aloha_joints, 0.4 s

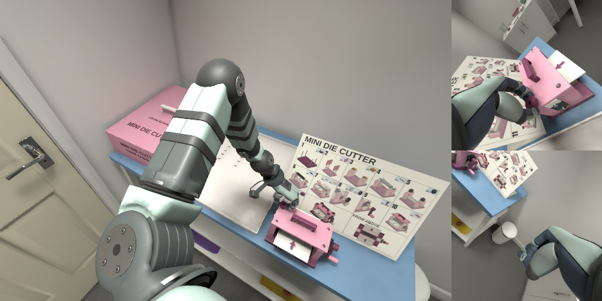R joints 148 23 -52 119 -48 -7 -61, 393 -411 244, -1 0 -100, 94 35 -1, 0, tips 18 37 68, 15 38 104, 5 37 62, -9 34 56. L joints 122 31 -4 106 -26 -6 -81, 468 245 121, 2 0 -100, -57 82 -1, 19, tips 12 -24 104, 20 -56 105, 6 -55 105, -8 -35 48. Torso joints 840. Base. Head 54 46. Camera 102 66 754, 40 57 -72, 81 -58 0
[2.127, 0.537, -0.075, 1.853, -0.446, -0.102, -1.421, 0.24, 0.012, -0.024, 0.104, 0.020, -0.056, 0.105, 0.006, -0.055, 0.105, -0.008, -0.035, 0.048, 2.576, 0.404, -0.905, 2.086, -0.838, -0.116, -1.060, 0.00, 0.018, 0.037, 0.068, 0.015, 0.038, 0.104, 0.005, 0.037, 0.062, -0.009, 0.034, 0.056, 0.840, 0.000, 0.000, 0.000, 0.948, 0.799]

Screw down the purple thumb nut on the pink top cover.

[1.972, 0.392, -0.097, 1.463, -0.653, -0.755, -1.825, 0.05, 0.013, -0.035, 0.101, 0.020, -0.051, 0.103, 0.005, -0.049, 0.103, -0.008, -0.035, 0.048, 2.577, 0.405, -0.907, 2.087, -0.839, -0.116, -1.062, 0.00, 0.019, 0.037, 0.067, 0.014, 0.039, 0.104, 0.005, 0.037, 0.062, -0.009, 0.034, 0.056, 0.840, 0.000, 0.000, 0.000, 0.947, 0.799]
